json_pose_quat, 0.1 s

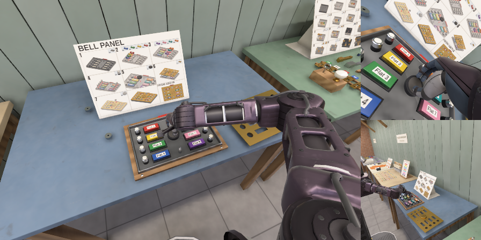R 500 -146 42, 0 0 -100, 100 -1 0, 20, tips 13 26 103, 20 58 104, 5 57 104, -8 34 54, -18 33 49. Base. Camera 124 -31 564, 61 -24 -76, -36 -93 0
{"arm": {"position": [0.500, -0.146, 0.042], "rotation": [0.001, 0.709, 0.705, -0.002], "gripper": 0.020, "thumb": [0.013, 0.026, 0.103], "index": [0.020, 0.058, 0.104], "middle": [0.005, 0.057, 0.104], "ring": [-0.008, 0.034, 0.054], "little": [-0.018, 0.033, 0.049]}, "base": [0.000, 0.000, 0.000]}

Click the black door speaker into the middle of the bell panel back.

{"arm": {"position": [0.499, -0.147, 0.036], "gripper": 0.011, "thumb": [0.013, 0.026, 0.102], "index": [0.019, 0.055, 0.104], "middle": [0.005, 0.055, 0.104], "ring": [-0.008, 0.034, 0.055], "little": [-0.017, 0.033, 0.050]}}
